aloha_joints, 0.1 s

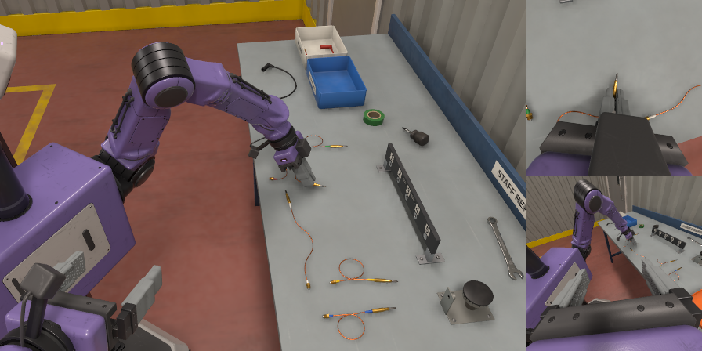R joints 114 53 104 98 139 85 -73, 386 -59 362, -26 90 -35, 96 28 2, 94. L joints 153 -3 -57 126 90 -49 -86, 386 530 25, 49 11 -87, 21 -98 0, 7. Torso joints 604. Camera 706 -239 819, -37 63 -69, 87 50 -1
[2.667, -0.045, -0.993, 2.194, 1.576, -0.849, -1.494, 0.07, 1.993, 0.919, 1.819, 1.713, 2.433, 1.477, -1.267, 1.00, 0.604]

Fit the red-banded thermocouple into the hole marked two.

[2.642, -0.098, -0.983, 2.122, 1.521, -0.853, -1.283, 0.00, 1.992, 0.918, 1.818, 1.711, 2.432, 1.478, -1.268, 1.00, 0.604]
